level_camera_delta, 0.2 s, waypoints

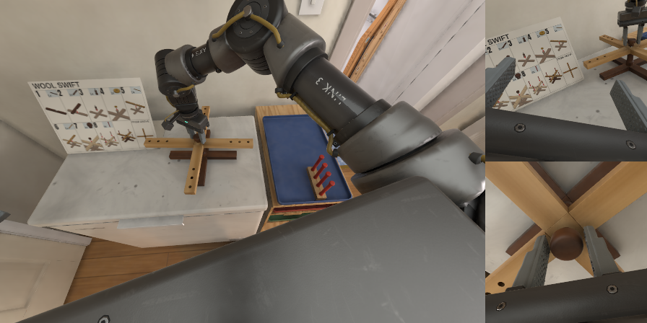R -176 503 439, 0 100 1, -88 -1 48, 41. L -570 341 117, 35 8 93, 84 41 -35, 110. Base. Head -19 57. Camera 1485, 0 84 55, 100 0 0

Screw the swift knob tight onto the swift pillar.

R499500500500456499500 L500500500 B500500500
